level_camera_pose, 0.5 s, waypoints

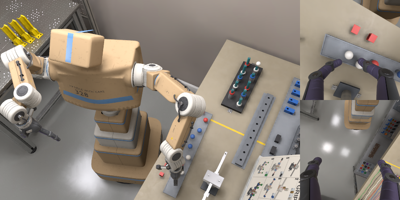R -547 1108 472, 0 100 0, 99 0 -14, 126, tips 0 -74 146, 0 74 147. L 3 1449 392, 0 100 0, 4 0 100, 36, tips 0 26 146, 0 -26 146. Base. Camera 2365, -7 87 49, 100 8 0
R363777368500600500599500486126t500500500i500500500 L501862348500600500504500600036t500500500i500500500 B500500500

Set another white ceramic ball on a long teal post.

L500863347500600500504500600035
